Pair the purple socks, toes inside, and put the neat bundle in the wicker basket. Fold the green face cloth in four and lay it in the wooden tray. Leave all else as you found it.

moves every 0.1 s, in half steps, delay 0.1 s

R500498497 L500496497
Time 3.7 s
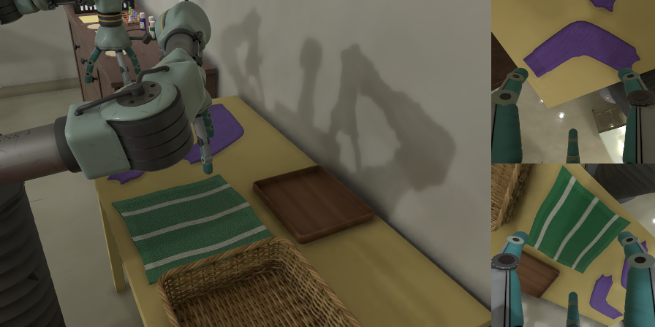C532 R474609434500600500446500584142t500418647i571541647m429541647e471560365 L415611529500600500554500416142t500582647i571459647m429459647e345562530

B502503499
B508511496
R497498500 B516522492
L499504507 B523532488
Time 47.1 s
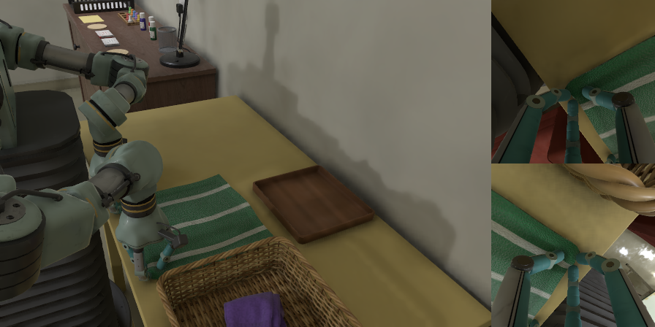C532 R457655397501600501412501452018t500475646i511506647m488507647e436580332 L431655445500600500588499548015t500525646i511494647m492495647e426602514

Ri496498500m504497500 Li496503500m504503500
Rt500498501i496498500m504498500 Li496503500m505503500
Ri496498500m504498500 Li496502500m505503499
Ri495498500m505498500 Li495502500m506503499
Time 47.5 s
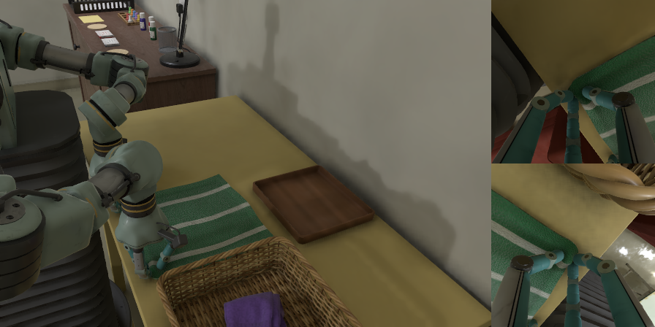C532 R457655397501600501412501453012t500475646i507504647m492504647e436580332 L431655445500600500588499548010t500525646i507497647m495498648e426602514

Rt500498501i495497500m505497500 Li495503500
Ri495497500m505497500 Lt500501500i494503499
Ri494497499m506497499 Lt500496499i493503496m508503496
Ri497499498m503499498 Lt500487495i483508488m518509487
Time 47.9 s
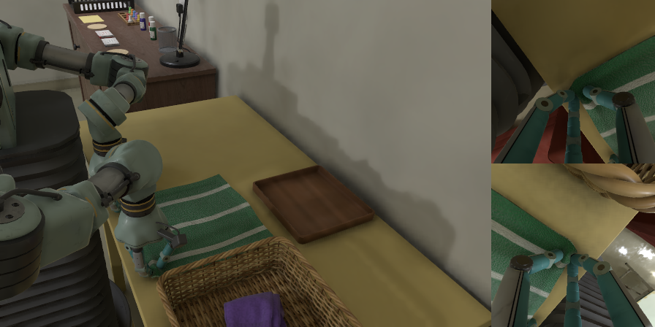C532 R457655397501600500412501452009t500473646i505501648m494502648e436580332 L430655444500600500588500548009t500526646i506498648m495499648e426602514

Rt500509497i486494491m513493491 Lt500479492i474513480m527514479
Rt500517494i477488483m523488483 Lt500481491i472513477m530514475
R499508499t500522491i472485477m529485477 Lm529513476
hold
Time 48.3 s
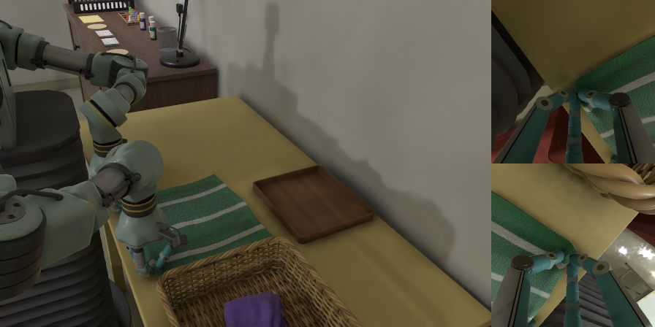C532 R457655397500600500412501452006t500477645i504500647m494502647e436580332 L430655444500600500588500548003t500518644i506500646m496502647e426602514

R503500500 L503498506
R511486506e511488508 L511486511e500500503
R521468513 L523468517e504476513
R531448520 L530450521
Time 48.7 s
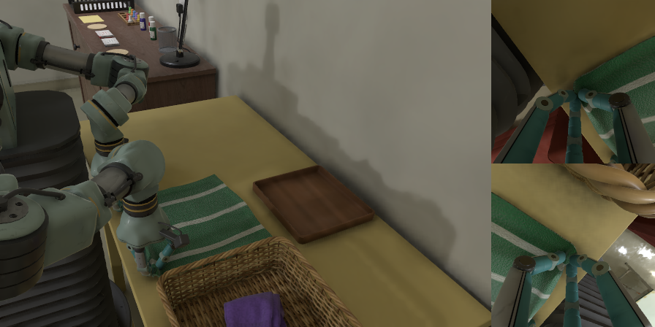C532 R459654397500600500412500452004t500480644i503498646m493499647e437579333 L432654445499600500588501548003t500518644i506501646m496502647e426602515

R531442520i473488478 L531442522
R526448517 L524448518
R517462511 L516462513
hold
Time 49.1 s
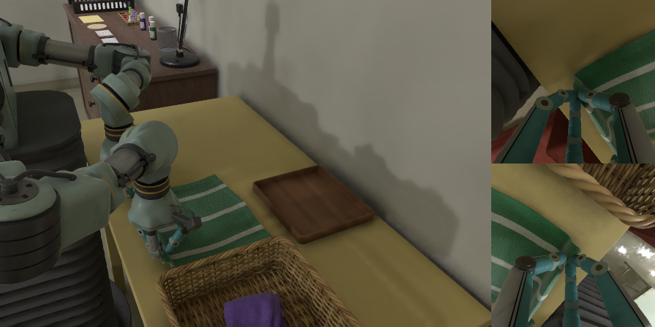C532 R463646400500600500412500452004t500480644i503498646m493499647e440575335 L437646448499600500588501548003t500518644i506501646m496502647e427595517

R503488503
L499496501
hold
hold
hold
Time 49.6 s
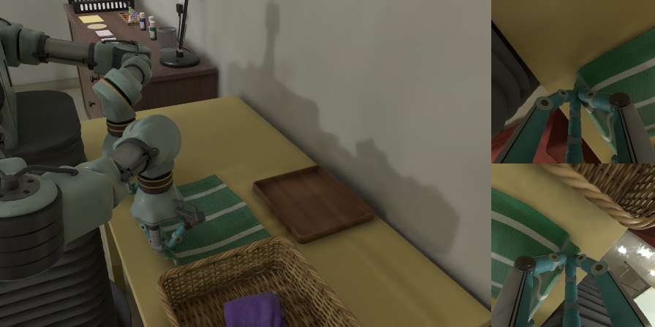C532 R464645400500600500412500452004t500480644i503498646m493499647e440575335 L438645448499600500588501548003t500518644i506501646m496502647e428594517

hold
L497498503
L496500504
hold
L496500504
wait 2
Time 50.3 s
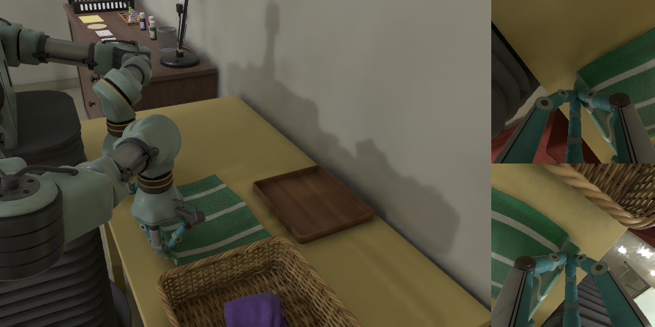C532 R464645400500600500412500452004t500480644i503498646m493499647e440575335 L437645449499600500588501547003t500518644i506501646m496502647e427594518

hold
R513476510 L511474511
R531450520 L528450520
R552420532 L551418534
R567402541 L565404542
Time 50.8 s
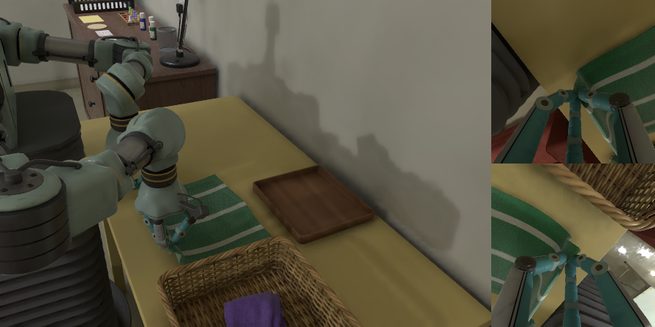C532 R468640402500600500412500452004t500480644i503498646m493499647e443572338 L441640451499600500588501547003t500518644i506501646m496502647e428589519

R581408549 L577408551
R588428553 L585430553
R585474553e554468568 L584474552
R579516548e553484569 L578516549
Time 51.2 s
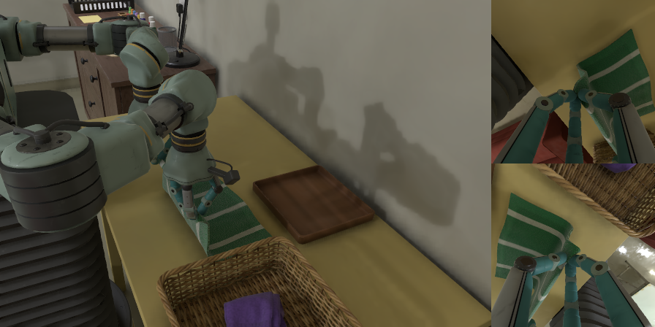C532 R482628410500600500412500452004t500480644i503498646m493499647e452565347 L455628458499600500588501548003t500518644i506501646m496502647e428578523

R571550542 L571548545
R565568536 L564566541
R562574536 L561572538
R561576535 L558576538
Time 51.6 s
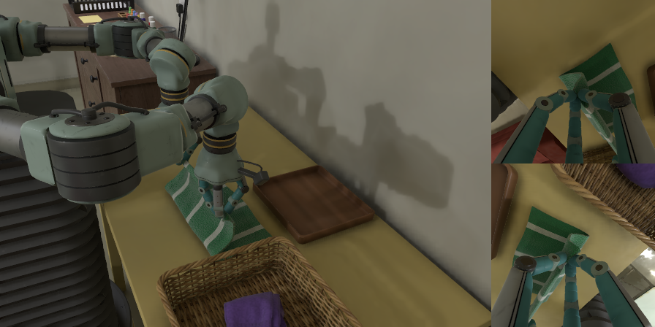C532 R493637416499600500412499452004t500480644i503498646m493499647e459566356 L466637465499600500588501548003t500518644i506501646m496502647e428582523

R558576535 L558576538
R557576534 L557576536e498550482
R551568531 L551568534e500546477
R543556525 L543558528
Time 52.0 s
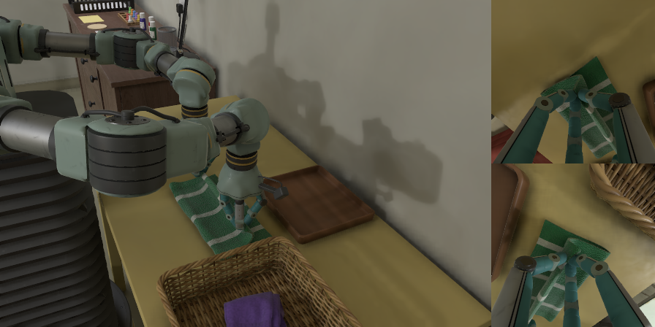C532 R503649422499600500412499452004t500480644i503498646m493499647e465571366 L476648470499600500588501548003t500518644i506501646m496502647e428589521

R527536515 L527538518
hold
hold
hold
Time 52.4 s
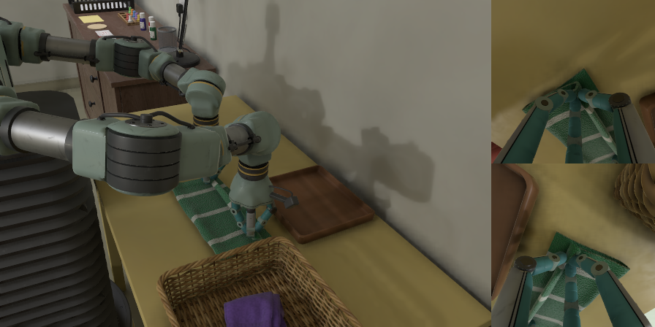C532 R507653424499600500412500452004t500480644i503498646m493499647e467574369 L480653472499600500588501547003t500518644i506501646m496502647e428592520

hold
R500492500t500514494i477490482m526489481 L497492503t500491497i478509485m523509484
R499482499t500505498i494500493m509498492 L497480503t500518507i510490504m490490504
R499464499500494500500t500495501i514511500m490510499 L494452503t500547507i544471507m448466505
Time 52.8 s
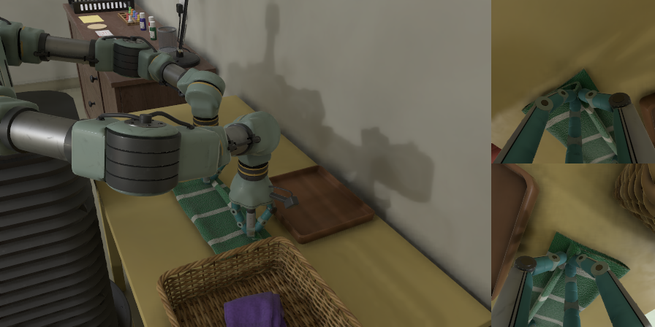C532 R507653424500600500412500452004t500480644i503499646m493500647e467573369 L480653472499600500588501547005t500520646i506500647m495501647e428591520

R496452496500484500500t500492502i521515501m483514500 L490428507t500559502i560462502m439461502
R493454496500470500500t500491503i523515502m481514501 L468418530t500546496i553468497
R493464493500460500500i514509501m487508501 L442428555i532481492m470482492
R493478493500452500500t500498500i505503500m495503500 L417450584t500508497
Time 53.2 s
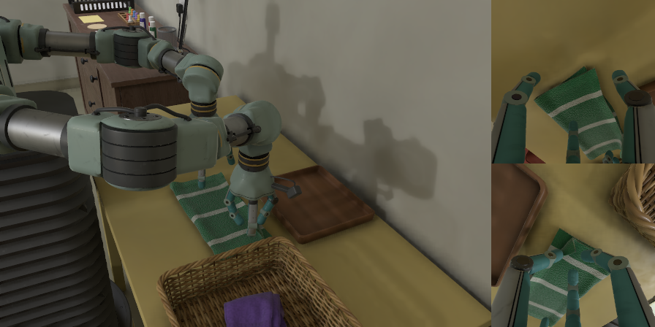C532 R507647423500600500419500441040t500472647i524514646m476514646e466570368 L476642476500600500588500548137t500580648i565462649m436463650e427584526

R494484492500450500500 L404468599
R494490492500448500500m501500500 L394480607500500500500e441506633
R494492492500448500500t500501500i499500500 L393484608
R494494492500448500500 L392486607
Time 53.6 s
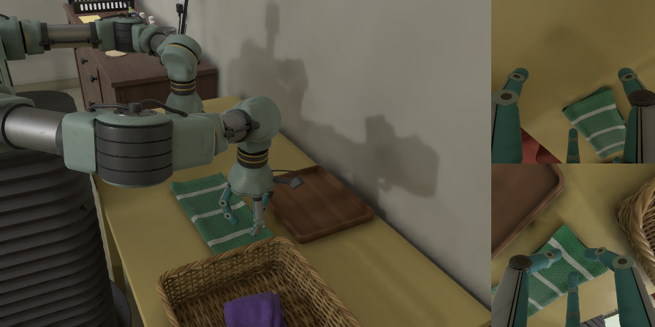C532 R506645422500600500439500421041t500472646i525514646m476514646e465569366 L461638492500600500588500548142t500583646i571459647m429459647e419584548

R494494492500448500500 L393488608
R493494490500448500500 L393488608
R493496490500448500500 L393488608
R493496490500448500500 L393486608
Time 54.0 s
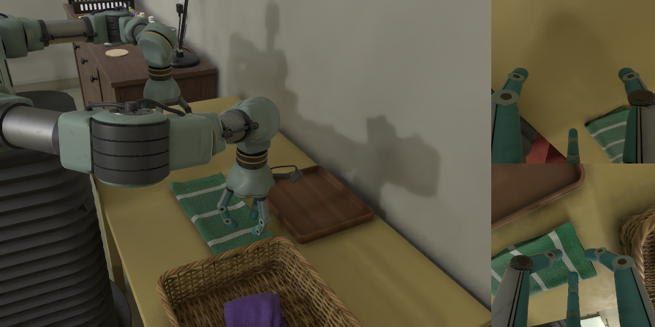C532 R505645420500600500464500407040t500472647i524514646m476514646e464568365 L445636510501600500588500548142t500583646i571459647m429459647e405583568

R496498490500448500500 L393486608
R496498490500448500500 L393486608
R496498490501448499500 L393488608
R494498492501448499500e499494499 L393488608
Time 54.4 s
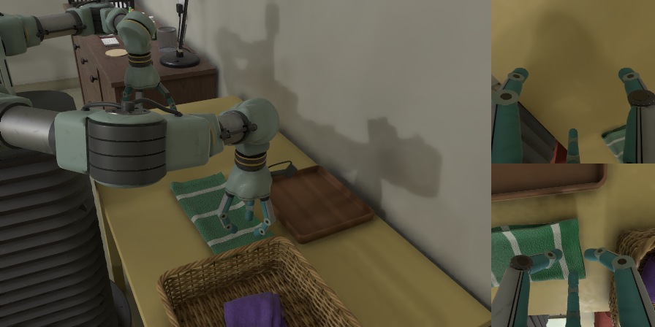C532 R505645418499600500492500400040t500472647i524514646m476514646e464568364 L429634528500600500588500548142t500583646i571459647m429459647e386582583

R494500492501448499500e499494499 L393488608
R494502492499448499500e501494504 L394486607
R493506490499450499500e500500500 L394486607
R496508490500450500500e500500500 L400486601
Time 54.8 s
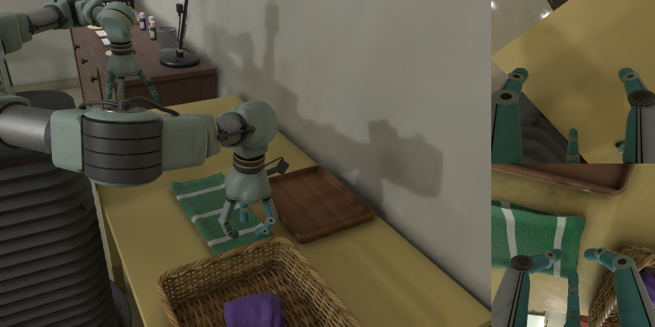C532 R504645417500600500521500402040t500472647i524514646m476514646e463567363 L413632545500600500588500548142t500583646i571459647m429459647e362580594

R494514489500450500500 L406488595
R496526490500456500500 L418490580
R496540493500464500500 L434492564
R497550494 L456494541
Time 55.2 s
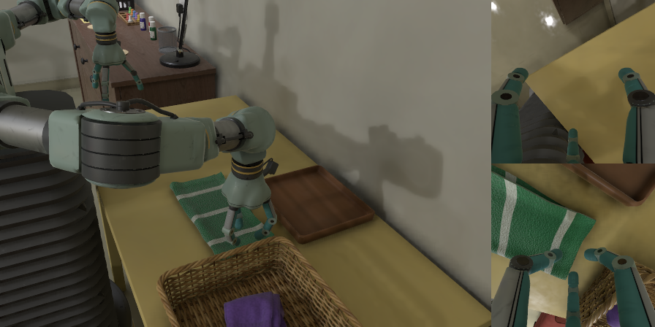C532 R504649416500600500544500410040t500472647i524514646m476514646e463568362 L399631560500600500588500548142t500583646i571459647m429459647e340578597

R497552497
R499538499
hold
Rt500498501
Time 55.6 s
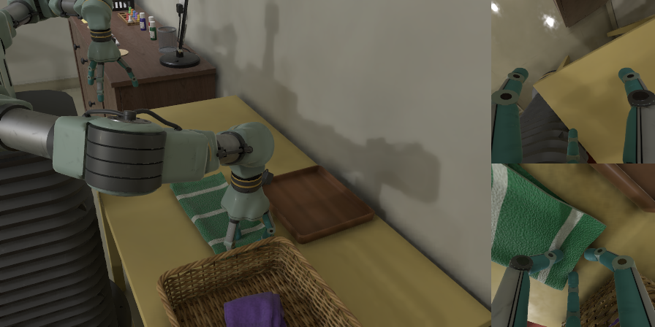C532 R504655416500600501549501413039t500474645i524514646m476515646e464571363 L396631562500600500588500547142t500583646i571459647m429459647e336578597

hold
Rt500497502m500499501
Rt500496502
hold
Rt500495502
Rm499499500 L503496497
R499512496 L504496496
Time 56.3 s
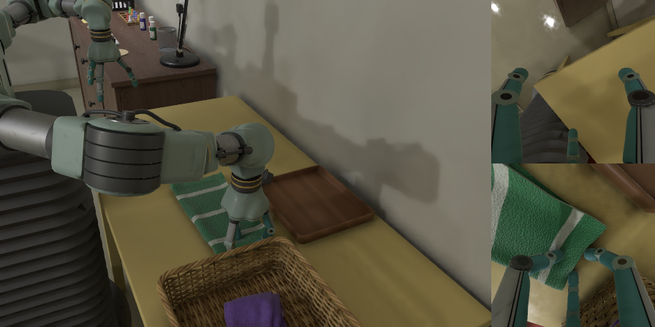C532 R504655416500600501549501413039t500474646i524514646m476514647e464571363 L397631562500600500588500548142t500583646i571459647m429459647e336578597

Rt500494503
hold
hold
Rt500493503
hold
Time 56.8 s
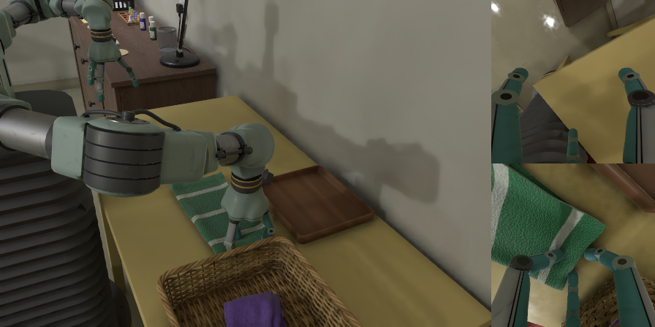C532 R504655416500600501549501413039t500474646i524514646m476514646e464571363 L397631562500600500588500548142t500583646i571459647m429459647e337578597

Rt500502501i496498500m504498500
Rt500504501
Ri496497500m504498500
Rt500498500i496497500m504498500
Ri496497500m504498500
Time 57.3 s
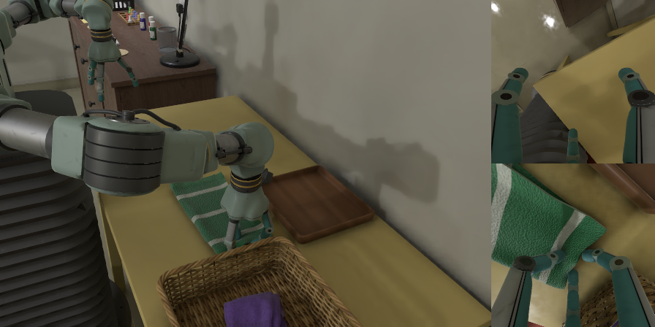C532 R503655416500600501549501413031t500476646i520512646m480512646e464571363 L397631562500600500588500548142t500583646i571459647m429459647e337578597

Ri496498500m504497500
Ri496498500m504498500
Rt500497501i496498500m504498500
Ri496497500m504498500
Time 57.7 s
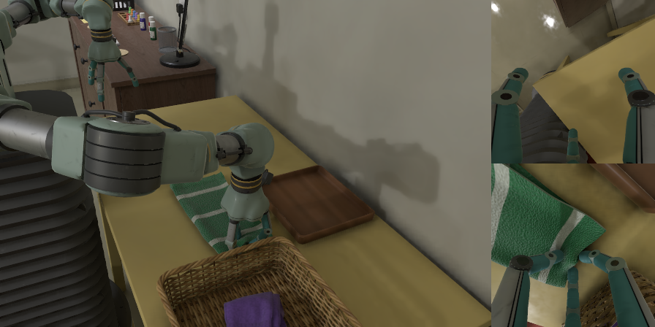C532 R504655416500600501549501413025t500475645i516509647m484509646e464571363 L397631562500600500588500548142t500583646i571459647m429459647e337578597

Ri496497500m504498500
Rt500496502i496497500
Ri495497500m504498501
Ri495498500
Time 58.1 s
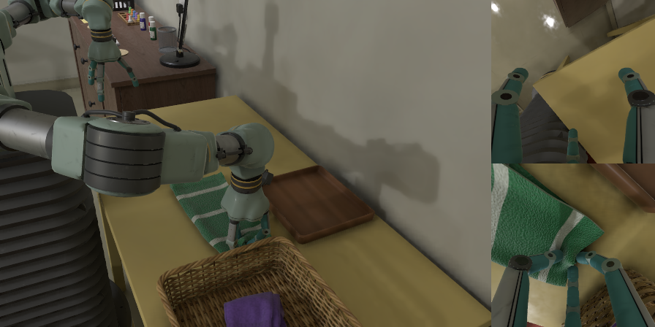C532 R504655416500600501549501413020t500474645i512506647m487507647e464571363 L397631562500600500588500548142t500583646i571459647m429459647e337578597

Ri495497500m504498500
Ri494497499m505497499
Ri494497499m505497499
Ri494497500m505497500
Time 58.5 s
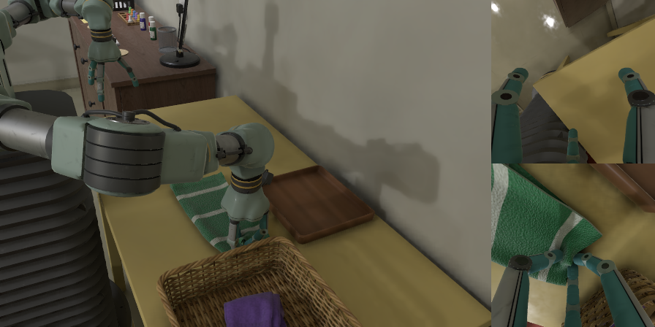C532 R504655416500600501549501413014t500474645i508504647m490505647e464571363 L397631562500600500588500548142t500583646i571459647m429459647e337578597

Ri494497499m501500499
Rt500498501i497499498m502499499
Rt500507499i487494492m512494493
Rt500514495i479489484m522488486
Rt500520492i472485477m528485479
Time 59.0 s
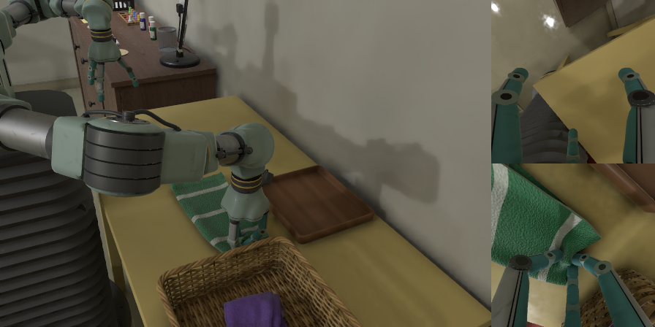C532 R504655416500600501549501413011t500475645i506501647m492504646e464571363 L397631562500600500588500548142t500583646i571459647m429459647e337578597

R494500503
R486478517
R476450538m522489483
R464418560
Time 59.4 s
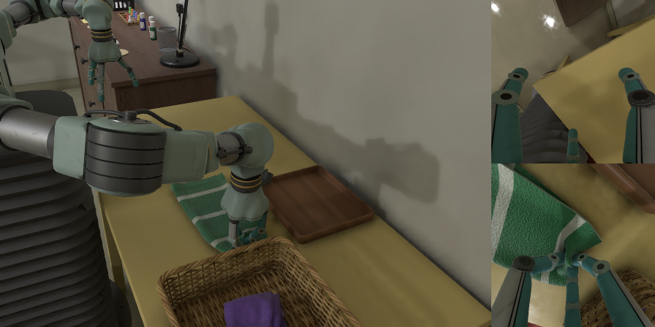C532 R503654417500600500548501413003t500480643i505498646m496501644e464570364 L397631562500600500588500548142t500583646i571459647m429459647e337578597

R457396575
R451386581m523488482
R450392585
R450404588
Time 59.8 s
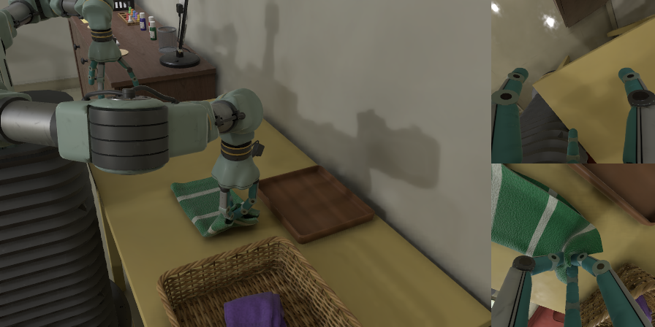C532 R497639429500600500548500412003t500480643i505498646m496501644e465561369 L397630562500600500588500548142t500583646i571459647m429459647e337578597

R448434589
R448476587
R451518581
R457548572
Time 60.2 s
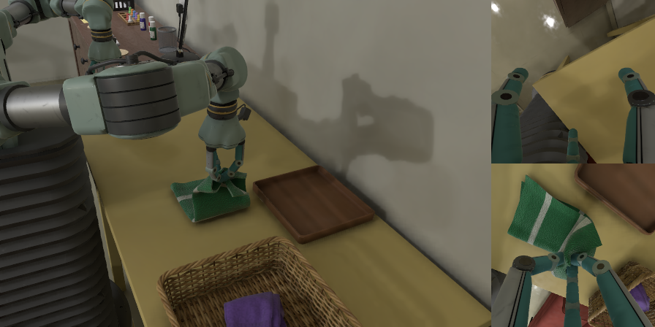C532 R489629443500600500548500412003t500480643i505498646m496501644e468557379 L397631562500600500588500548142t500583646i571459647m429459647e337578597

R461562565
R462568561
R462570561e520536568
R464570562
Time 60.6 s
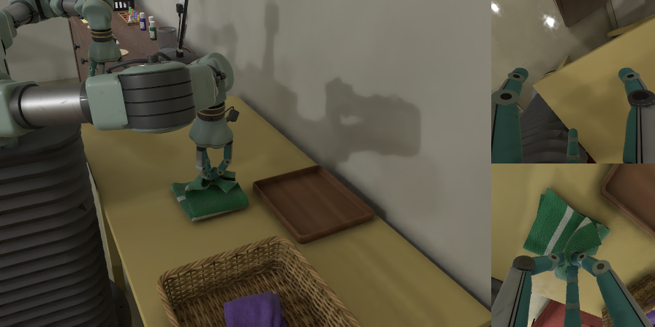C532 R483639454500600500548500412003t500480643i505498646m496501644e472562389 L397631562500600500588500548142t500583646i571459647m429459647e337578597

R465564558
R471556550
R478540534
R486522520
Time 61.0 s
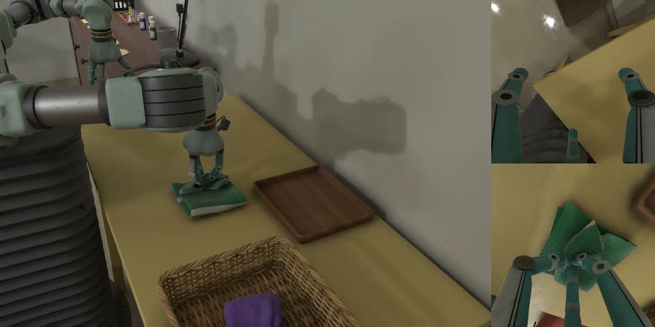C532 R478650464500600500548500412003t500480643i505498646m496501644e474567398 L397631562500600500588500548142t500583646i571459647m429459647e336578597

R493508507
hold
hold
hold
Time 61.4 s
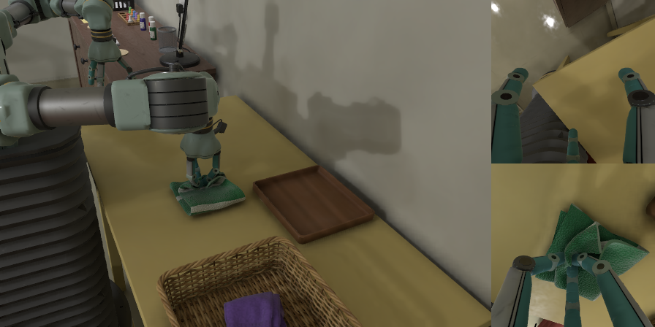C532 R477652466500600500548500412003t500480643i505498646m496501644e475568400 L397631562500600500588500548142t500583646i571459647m429459647e336578597

R499496499t500512495i477491482m519490485
R497488500t500503499i494500493m503500495
R494466506t500493502i515512500m484511501
R494444506t500489503i522516501m478514502
R506432486500498500500t500488503i524517502m476514503
R522434457t500494501i513510501m487507502
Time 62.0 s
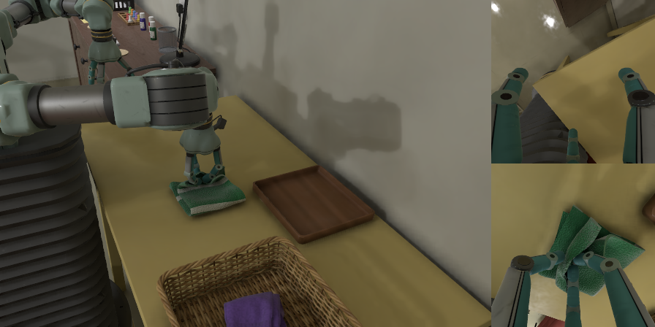C532 R477646467500600500548500412031t500472646i519509646m481511645e474564399 L397631562500600500588500548142t500583646i571459647m429459647e336578597

R543458425i504504501
R556488404m500500501
R555522405m501500500
R545544423
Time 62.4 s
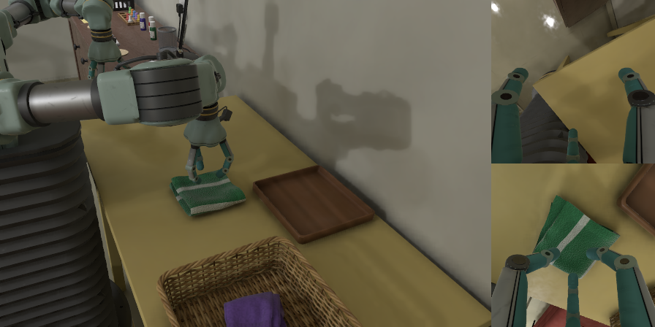C532 R483640456500600500549500413047t500469646i527516647m472516647e472562387 L397631562500600500588500548142t500583646i571459647m429459647e336578597

R527562450 L499498499
R514568474
R506566489
R501556496
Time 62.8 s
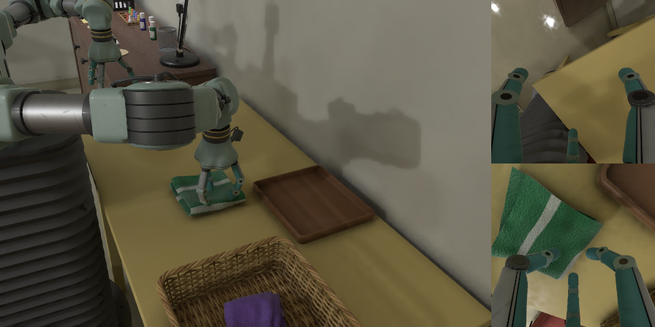C532 R488650448500600500549500413046t500469646i527516647m473516646e472568383 L397631562500600500588500548142t500583646i571459647m429459647e336578597

R497538497
Rt500500501
Rt500498501i498498499m501499500
Rt500500501i494496498m505496499
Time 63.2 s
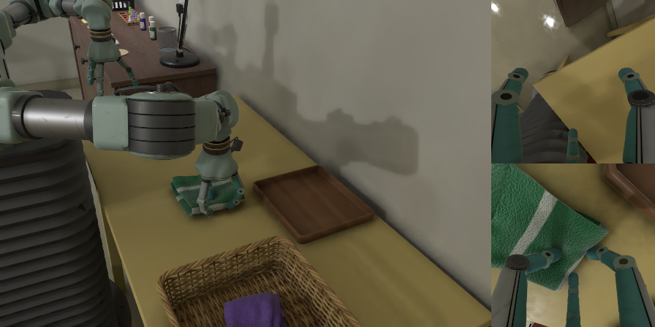C532 R487654448500600502549501413045t500471645i527516647m473516646e472570383 L397631562500600500588500548142t500583646i571459647m429459647e336578597

R501518493t500503500i490494497m508495497
Ri492495497
Rm505497498
Rt500502501i499499500m501499500
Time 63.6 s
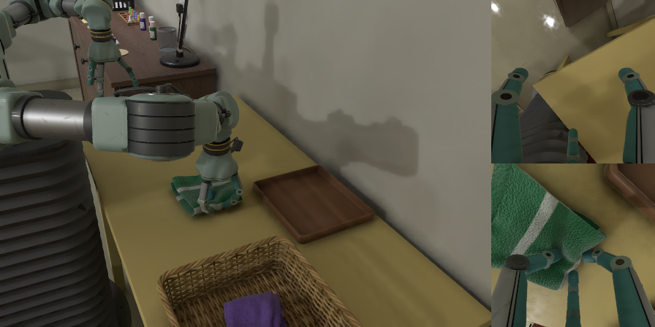C532 R487654448499600502549502413032t500472644i518511644m480512644e472570383 L397631562500600500588500548142t500583646i571459647m429459647e337578597

Rt500500501i502501501m499500501
Rt500502501i500500501m500499500
Rt500506500i494496498m506496498
Rt500510498i488493495m511493495
Rt500511498m511494495
R499510493t500510498i491495496m509495496
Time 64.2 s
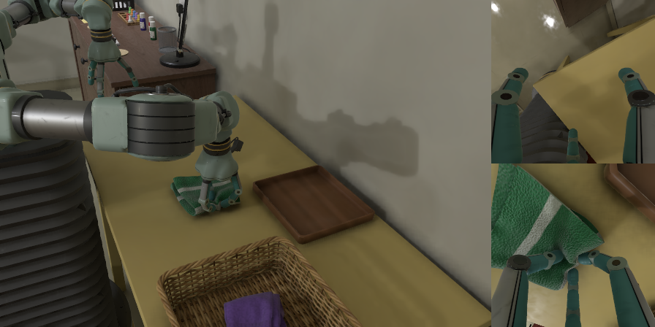C532 R488654449499600502549502413019t500476643i512507642m487507642e472571383 L397631562500600500588500548142t500583646i571459647m429459647e337578597

R497492497t500508499
R493470501t500508499i495497498m506496498
R490444510i495497498
R487426516t500507498i494497498m507496497
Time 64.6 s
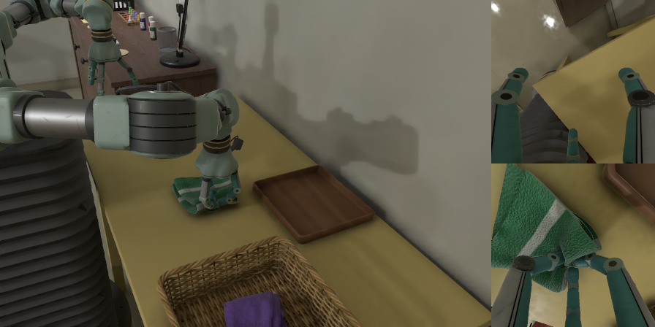C532 R487651449499600500549501413011t500482643i509505641m489506642e472568384 L397631562500600500588500548142t500583646i571459647m429459647e337578597

R486426517t500507498i493496497m507496497
R487440513m507496497
R493464507t500506498i493496497m508496497
Rt500507498i492496497m508495496
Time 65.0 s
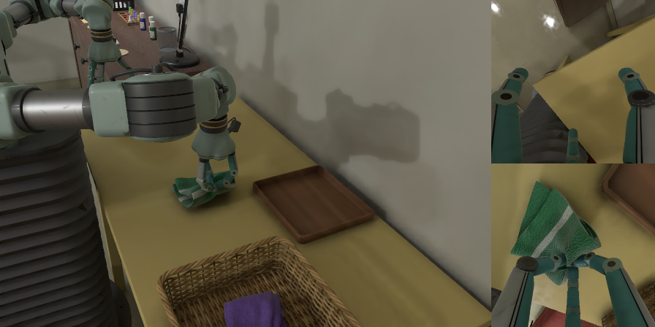C532 R486641451500600500549500413009t500484643i509505642m490506643e471563385 L397631562500600500588500548142t500583646i571459647m429459647e336578597

hold
R499496499t500508497i491495495m509495495
Ri491495495m510494495
hold
Rt500508497i490495495
hold
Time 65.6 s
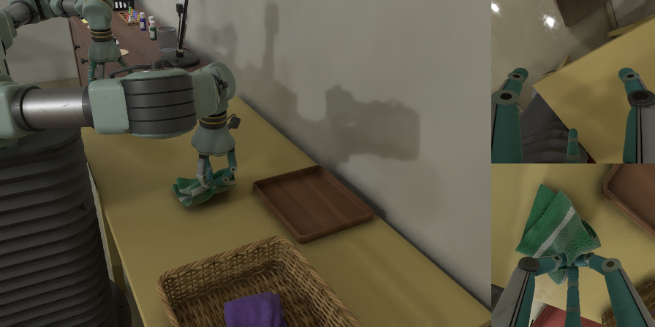C532 R486641451500600500549500413008t500485645i509505643m490506644e471562385 L397631562500600500588500548142t500583646i571459647m429459647e336578597

R500498497t500509496m510494494
Ri489494494m511494494
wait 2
R499514496t500509496
R500530494
R501548493
R501554493
